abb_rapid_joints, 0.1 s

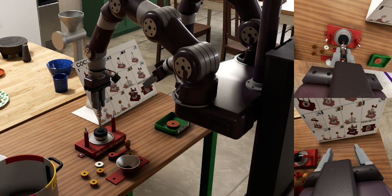R joints -3 32 54 92 0 -44 0, 508 -168 1047, 71 3 -70, 4 -100 0, 70. L joints -7 59 5 83 0 33 6, 529 136 1048, 0 0 -100, -2 -100 0, 20. Torso joints 939. Base. Camera -499 1088 1786, 57 -69 -45, -77 -64 0
T_ROB_R: MoveAbsJ [-2.9,31.7,54.5,92.1,0.4,-43.9,0.3], vmax, fine, tool0;
T_ROB_R: g_MoveTo 70.0;
T_ROB_L: MoveAbsJ [-6.5,59.0,5.4,82.8,-0.2,32.7,5.7], vmax, fine, tool0;
T_ROB_L: g_MoveTo 19.9;
Set_torso [939.2];
Set_base [0.0,0.0,0.0];

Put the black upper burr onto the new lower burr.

T_ROB_R: MoveAbsJ [-2.9,31.6,54.5,92.2,0.4,-44.0,0.3], vmax, fine, tool0;
T_ROB_L: MoveAbsJ [-6.5,63.7,6.5,79.8,-0.2,29.6,5.7], vmax, fine, tool0;
T_ROB_L: g_MoveTo 11.9;
Set_base [0.2,0.2,0.0];
